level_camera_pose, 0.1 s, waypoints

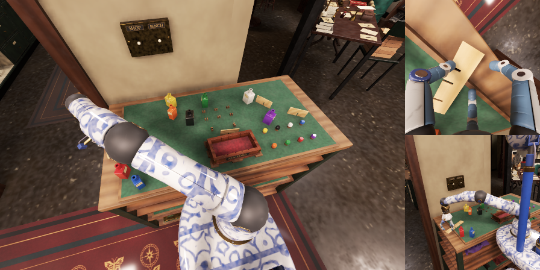R -415 635 387, 1 100 -2, -55 3 84, 73, tips 0 -44 147, 38 22 147, -39 22 146. Base. Head -15 55. Camera 662, 0 82 57, 100 0 0
R396659347501600498445503584073t500500500i500500500m500500500 B500500500 E500500

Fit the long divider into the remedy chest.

R395659346501600498445503584072t500500499i501500500m502500500 B500499500 E502500
